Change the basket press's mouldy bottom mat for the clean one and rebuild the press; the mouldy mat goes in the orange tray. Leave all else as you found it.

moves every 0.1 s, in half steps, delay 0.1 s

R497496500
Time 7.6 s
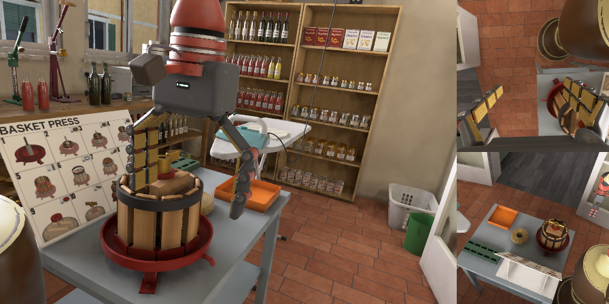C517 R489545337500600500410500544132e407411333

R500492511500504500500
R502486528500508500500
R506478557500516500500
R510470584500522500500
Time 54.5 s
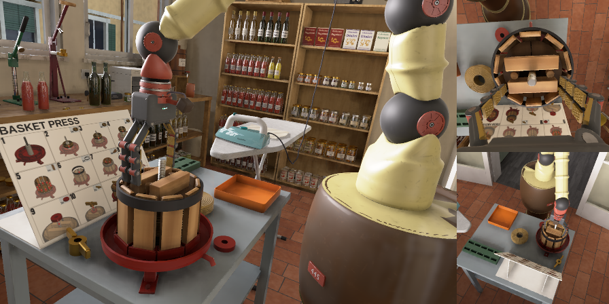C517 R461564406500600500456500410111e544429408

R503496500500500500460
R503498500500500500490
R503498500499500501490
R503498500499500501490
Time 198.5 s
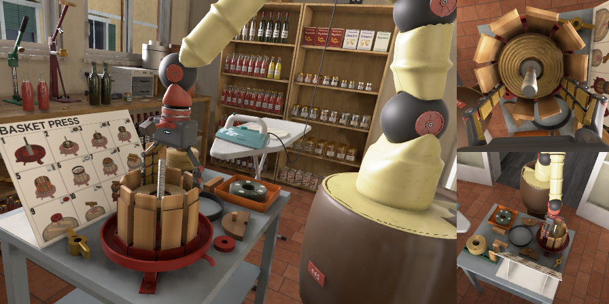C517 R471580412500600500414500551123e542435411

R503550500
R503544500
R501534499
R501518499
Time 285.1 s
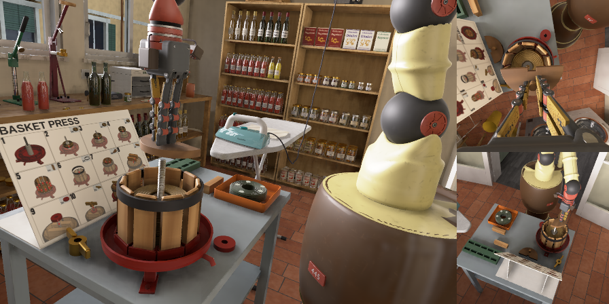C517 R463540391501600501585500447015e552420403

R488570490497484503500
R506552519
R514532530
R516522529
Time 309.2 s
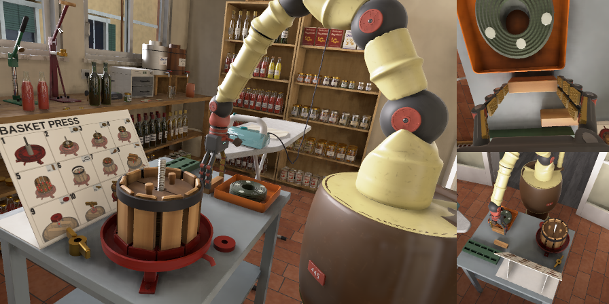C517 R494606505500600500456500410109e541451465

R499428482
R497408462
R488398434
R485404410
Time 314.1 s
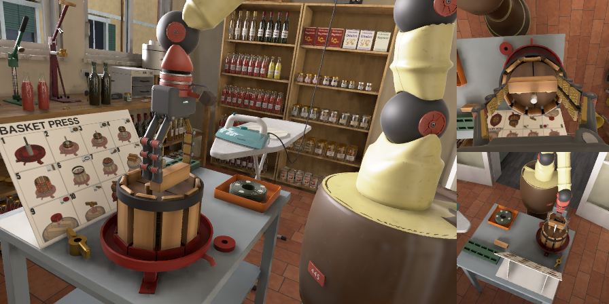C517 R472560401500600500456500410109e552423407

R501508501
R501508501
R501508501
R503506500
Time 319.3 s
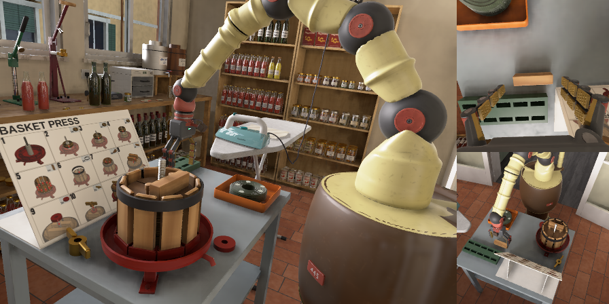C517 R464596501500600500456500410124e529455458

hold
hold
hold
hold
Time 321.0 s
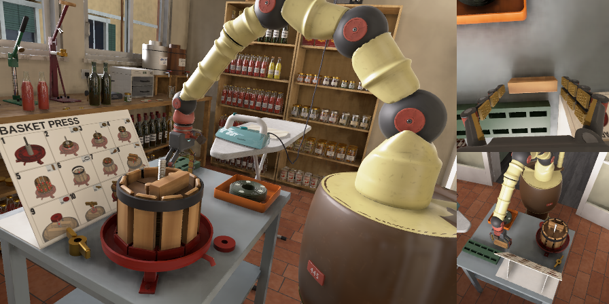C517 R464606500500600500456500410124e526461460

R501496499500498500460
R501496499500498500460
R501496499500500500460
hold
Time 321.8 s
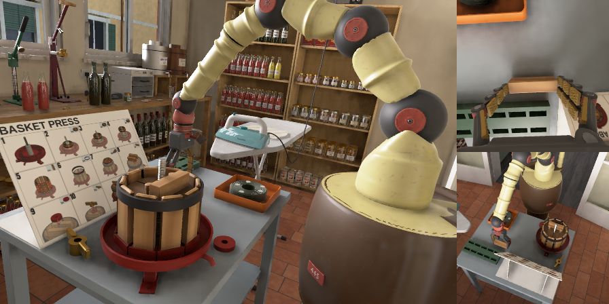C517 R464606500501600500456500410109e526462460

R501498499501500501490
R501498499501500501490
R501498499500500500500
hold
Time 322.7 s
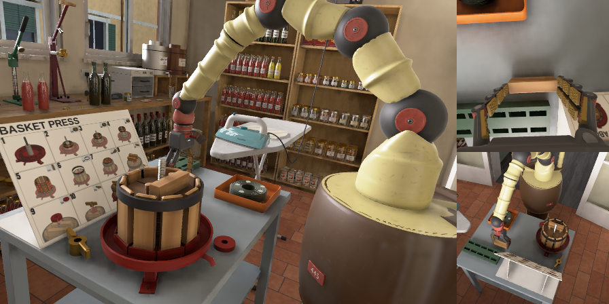C517 R464606500501600500456500410109e526461460

R502428493
R503406483
R500392465
R501392445
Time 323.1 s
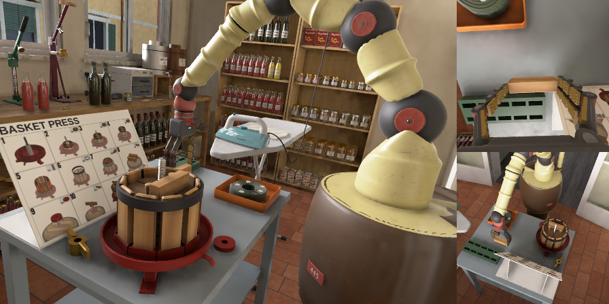C517 R464589497500600500456500410109e531450455

R497400423
R498410409
R498422398
R498432395
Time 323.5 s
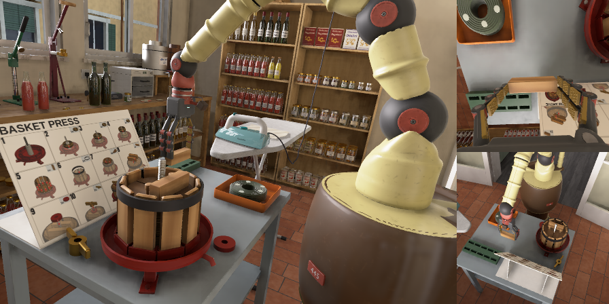C517 R463570477500600501456501410109e538437442

R499440390
R497446385
R497450382
R497456380
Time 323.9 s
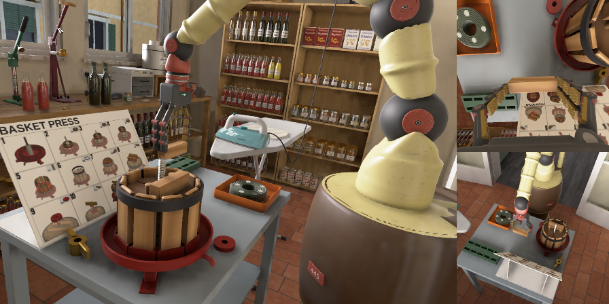C517 R462561457500600501456501410109e543430430

R497460380
R497462380
R496462381
R497466382
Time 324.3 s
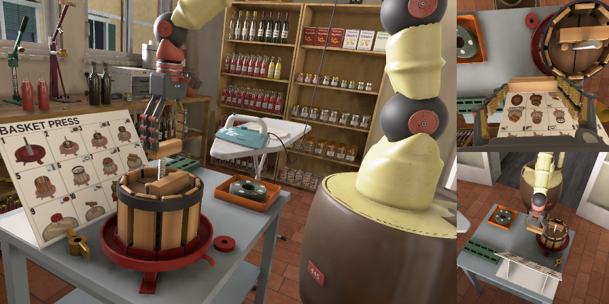C517 R461554434500600501456501410109e547425419

R497472385
R497482388
R497504405
R498522428
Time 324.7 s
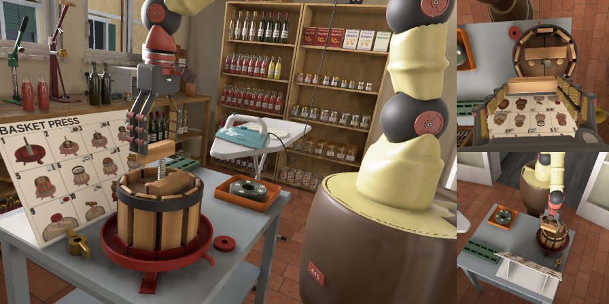C517 R460551412500600501456501410109e548424411

R502530460
R501522486
R503512500
R503504503499500501500
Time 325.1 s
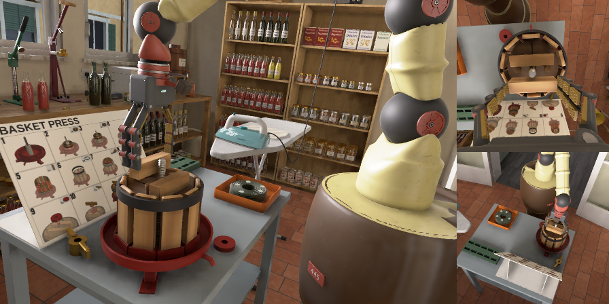C517 R460556407501600500456500410109e546426409

hold
hold
R501496499
hold
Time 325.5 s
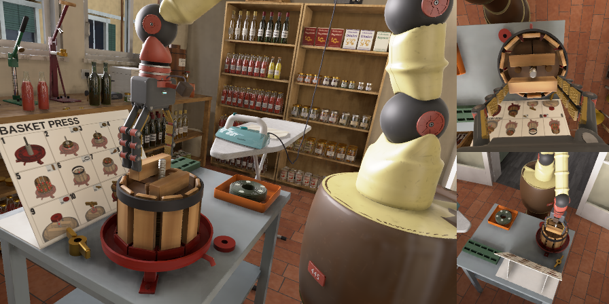C517 R460557407500600500456500410109e546426409

hold
R504496499
R507498496
R509498495
R509498495
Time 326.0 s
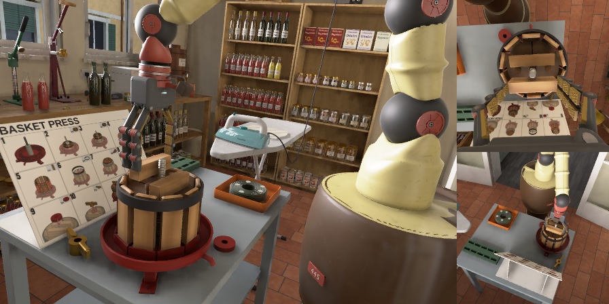C517 R461557406500600500456500410109e546426409

R506500497
R504504499
R503508500
R501508499
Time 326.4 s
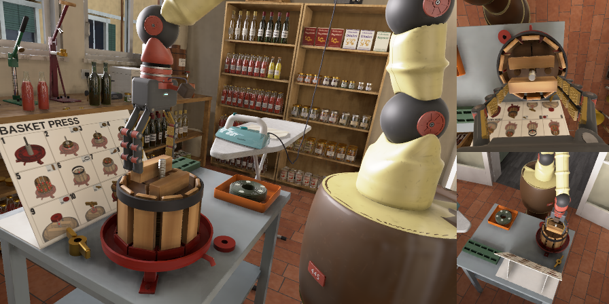C517 R461558406500600500456500410109e546426409

R501508499
R503508500
R503508500
R501506501
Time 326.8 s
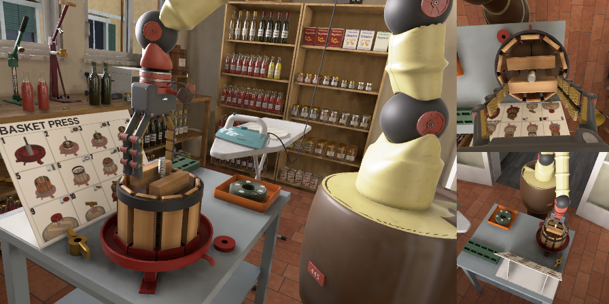C517 R461560406500600500456500410109e545427409

R501506501
R503508500
R503508500
R503508500
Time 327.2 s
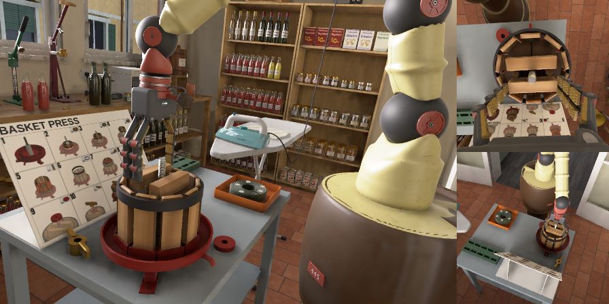C517 R461563406500600500456500410109e544428409

R503508500
R503508500
R501506499
R503496500
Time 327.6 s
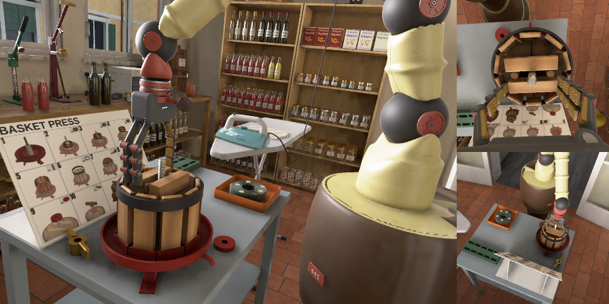C517 R461564406500600500456500410109e543429409

hold
hold
hold
hold
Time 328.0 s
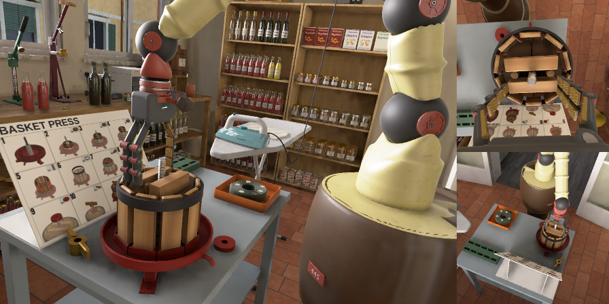C517 R461564406500600500456500410109e543428409

hold
R501496499500500500515
hold
hold
R503498500
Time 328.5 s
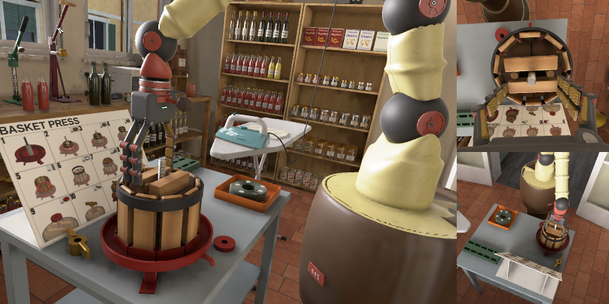C517 R461564406500600500456500410110e543429409

hold
hold
R503496500
hold
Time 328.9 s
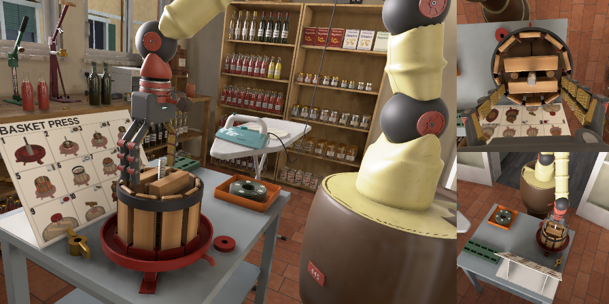C517 R461564406500600500456500410124e543429409

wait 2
R503494500
R503490500
R503478500
R503454500
R503430500
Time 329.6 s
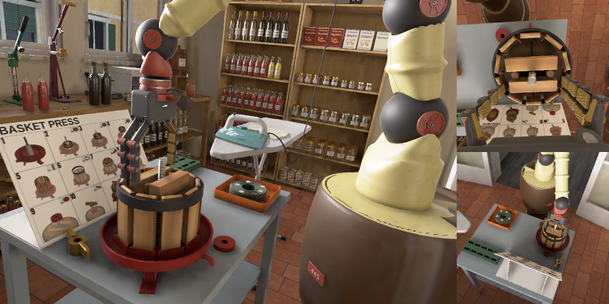C517 R461562406500600500456500410124e545427409

R503418500
R503432500
R501460499500500500500
hold
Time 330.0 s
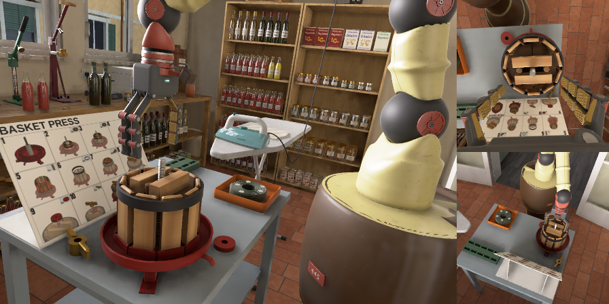C517 R461548406500600500456500410124e551423409

hold
hold
hold
hold
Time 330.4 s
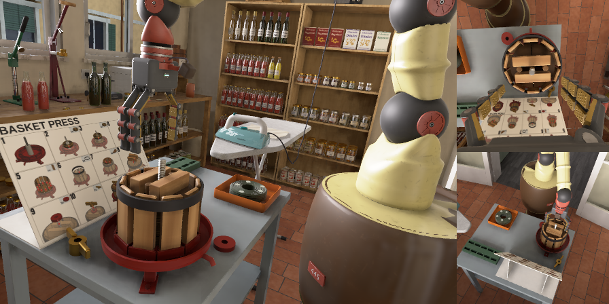C517 R461548406500600500456500410124e551423409

hold
R503498503
hold
hold
hold
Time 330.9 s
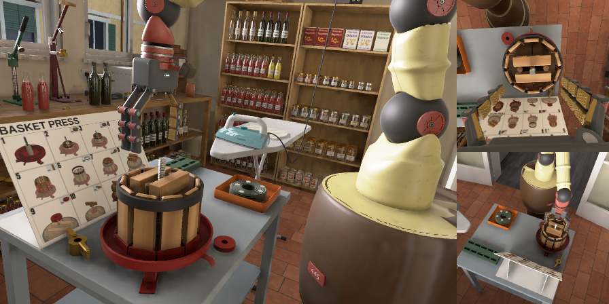C517 R461548406500600500456500410124e551423409

R511478500500496500460
R525464504500492500460
R553468511501484501460
R583490519500476500500
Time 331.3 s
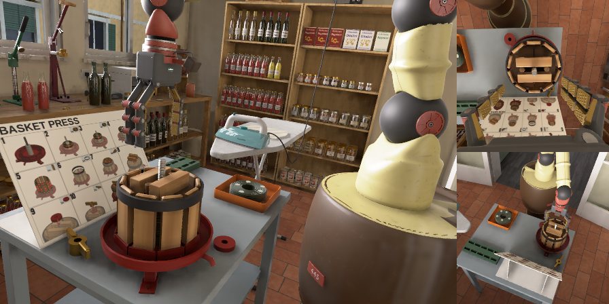C517 R466543407500600500461500408122e557420409

R604514524500468500460
R611532525500466500460
R611554525501466499467
R604568524501466499500
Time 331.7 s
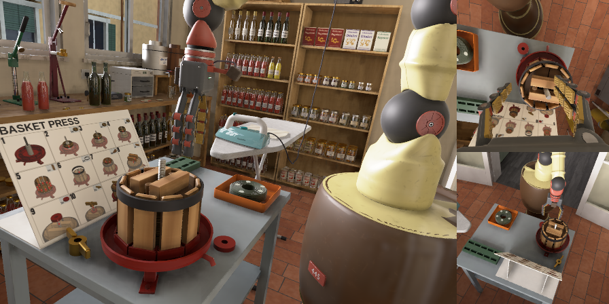C517 R490551413499600500487500401085e571416411

R593584520500470497500
R580596519500474497500
R563608515501480499500
R548616510500486500500
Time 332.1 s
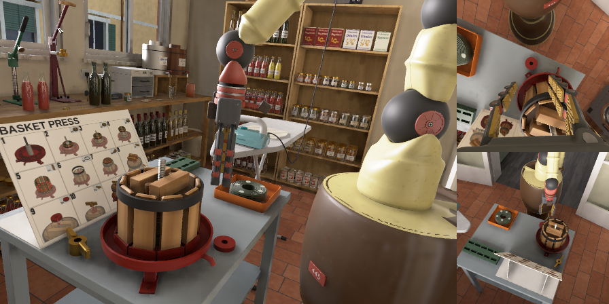C517 R504572416500600500504500400074e569419412

R530616505500492500500
R517608503500496500500
R507590502
R504570502
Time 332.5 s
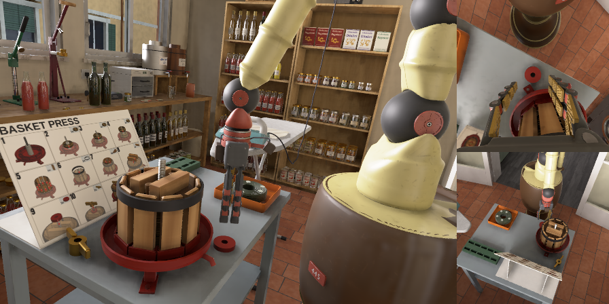C517 R507592417501600500507500400075e554428414

R501546501
R503528500
R503512500
R500504500
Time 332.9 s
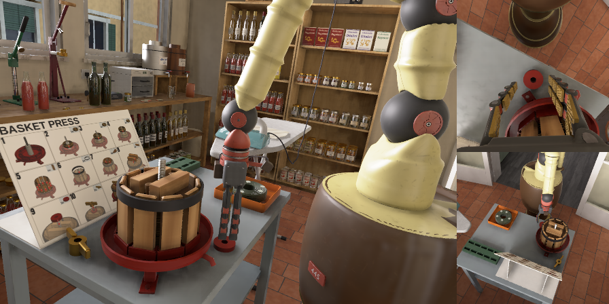C517 R508599417500600500507500400075e548433414

hold
hold
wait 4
R500498500
hold
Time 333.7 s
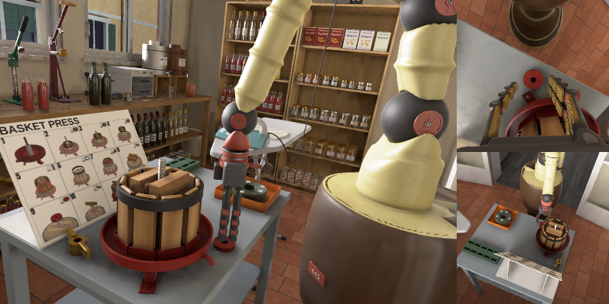C517 R507600417500600500507500400075e547433414

hold
hold
R501516499
R503536497
R503548497500498500500
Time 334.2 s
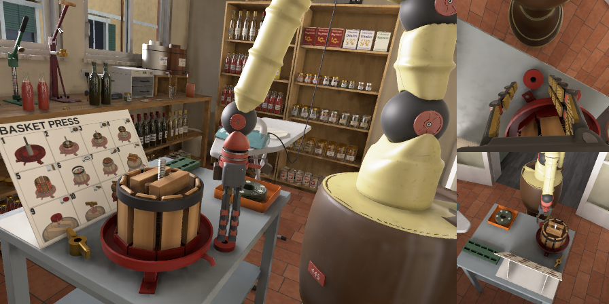C517 R507602417500600500507500400074e544436414

R501542499
R500524500
R503506500
hold
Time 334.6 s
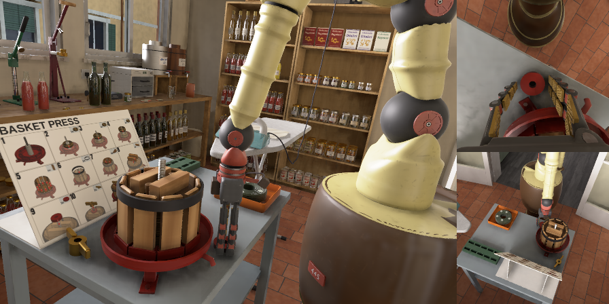C517 R507610417500600500507500400075e540441415

hold
hold
R500498500500500500460
R503498500500500500460
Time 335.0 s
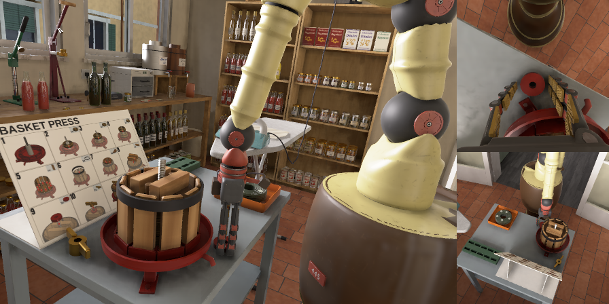C517 R507609417500600500507500400074e540441415

R503496500500500500460
R503496500
hold
R503498500500500500460
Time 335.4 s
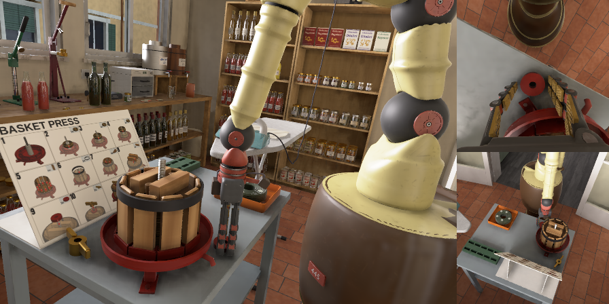C517 R507609417500600500507500400064e540440415

R503498500500500500460
R503498500500500500460
R503498500500500500490
R501498499500500500490
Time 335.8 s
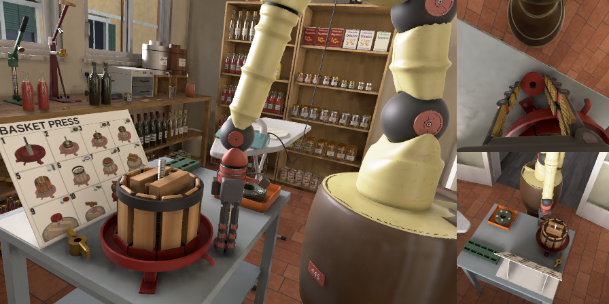C517 R507609417500600500507500400056e540440415

R501498499500500500490
hold
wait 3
R501480501
R501458501
